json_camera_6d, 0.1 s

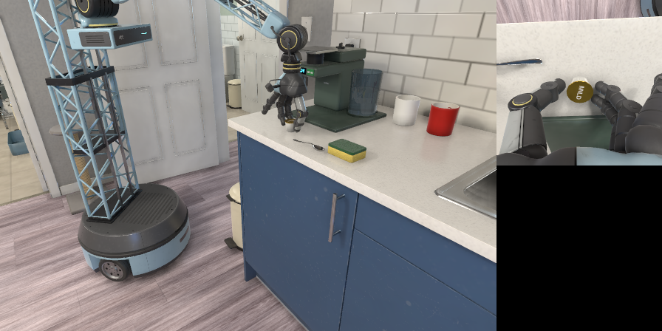R 149 -152 1133, 3 89 45, -48 -38 79, 55, tips 0 -38 176, 30 126 155, 0 40 179, -30 36 177. Camera 1319, -3 -89 -45
{"arm": {"position": [0.149, -0.152, 1.133], "rotation": [-0.874, 0.247, -0.419, -0.485, -0.382, 0.787], "gripper": 0.055, "thumb": [0.000, -0.038, 0.176], "index": [0.030, 0.126, 0.155], "middle": [0.000, 0.040, 0.179], "ring": [-0.030, 0.036, 0.177]}}

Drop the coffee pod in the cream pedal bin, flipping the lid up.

{"arm": {"position": [0.149, -0.153, 1.133], "rotation": [-0.874, 0.247, -0.419, -0.485, -0.382, 0.787], "gripper": 0.046, "thumb": [0.000, -0.031, 0.177], "index": [0.030, 0.127, 0.155], "middle": [0.000, 0.037, 0.180], "ring": [-0.030, 0.029, 0.176]}}
